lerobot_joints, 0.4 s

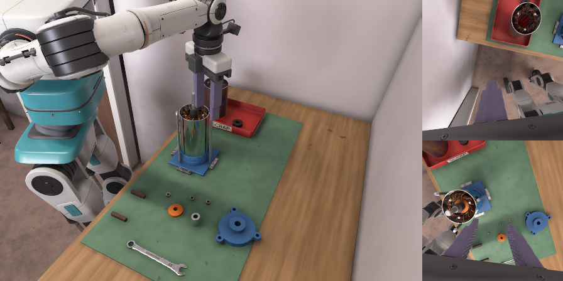R joints 121 37 -112 92 -66 87 16, 485 -196 271, 0 1 -100, 55 -84 0, 60. L joints 128 59 -107 112 -67 98 45, 392 274 302, 0 0 -100, -12 -99 0, 0. Torso joints 385. Base. Camera 471 -867 737, 3 76 -65, 100 -2 2
{"right_j1.pos": 120.5, "right_j2.pos": 37.2, "right_j3.pos": -111.5, "right_j4.pos": 91.8, "right_j5.pos": -66.1, "right_j6.pos": 87.2, "right_j7.pos": 16.3, "right_grip.pos": 47, "left_j1.pos": 127.6, "left_j2.pos": 58.6, "left_j3.pos": -106.9, "left_j4.pos": 111.8, "left_j5.pos": -66.6, "left_j6.pos": 97.5, "left_j7.pos": 45.3, "left_grip.pos": 0, "t1.pos": 385.0, "forward.pos": 0.0, "left.pos": 0.0, "turn_left.pos": 0.0}

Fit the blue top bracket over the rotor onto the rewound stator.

{"right_j1.pos": 113.3, "right_j2.pos": 43.6, "right_j3.pos": -114.9, "right_j4.pos": 87.8, "right_j5.pos": -73.0, "right_j6.pos": 82.4, "right_j7.pos": 6.2, "right_grip.pos": 47, "left_j1.pos": 127.6, "left_j2.pos": 58.5, "left_j3.pos": -106.9, "left_j4.pos": 111.8, "left_j5.pos": -66.6, "left_j6.pos": 97.6, "left_j7.pos": 45.3, "left_grip.pos": 0, "t1.pos": 385.0, "forward.pos": 0.0, "left.pos": 0.0, "turn_left.pos": 0.0}
